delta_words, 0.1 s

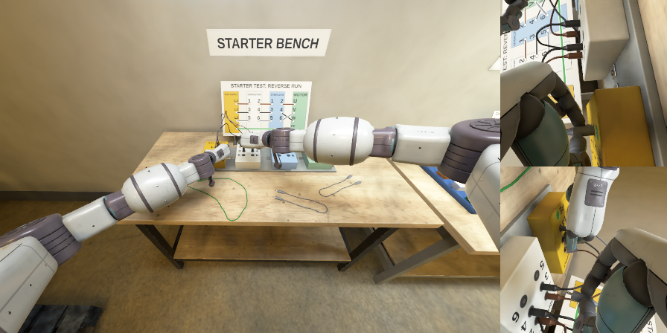R 6 466 677, 3 55 83, -99 -8 8, 0, tips 23 44 133, 27 69 136, 9 56 78. L -181 544 702, -43 47 77, -81 16 -56, 3, tips 19 -42 131, 27 -74 135, 9 -56 79. Base. Head 0 43. Camera 623, 0 68 73, 100 0 0

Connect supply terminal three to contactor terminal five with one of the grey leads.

R left 2 down 1 away 1 tipaway 1 cw 1 tipright 1t502511495i502488494m500500500 L right 5 up 13 near 10 tipaway 0 open 12t504508502i498493500m500500507 B500500500 E501500
